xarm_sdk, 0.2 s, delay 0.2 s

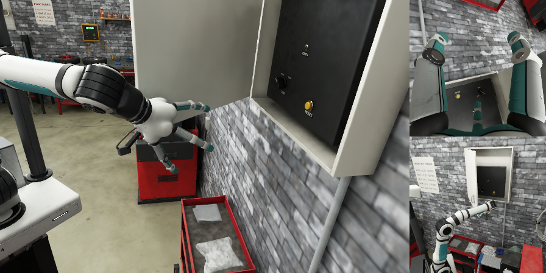R 563 299 1530, 11 78 -62, -23 63 75, 158, tips 0 -90 147, 86 -28 146, 52 72 147, -53 73 147, -85 -28 147. Camera 930 -168 1823, -48 76 -44, 83 56 5
arm.set_servo_cartesian([563.0, 298.9, 1530.3, 129.7, 14.1, -176.4])
arm.set_gripper_position(850)
arm.move_thumb(0.0, -89.9, 146.7)
arm.move_index(86.0, -28.2, 146.4)
arm.move_middle(52.4, 72.5, 146.8)
arm.move_ring(-52.8, 72.8, 146.7)
arm.move_little(-85.5, -27.9, 146.7)

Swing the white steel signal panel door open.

arm.set_servo_cartesian([492.5, 345.5, 1545.1, 135.9, 20.9, -170.9])
arm.move_thumb(0.0, -89.8, 146.7)
arm.move_index(85.5, -27.9, 146.7)
arm.move_middle(52.8, 72.7, 146.7)
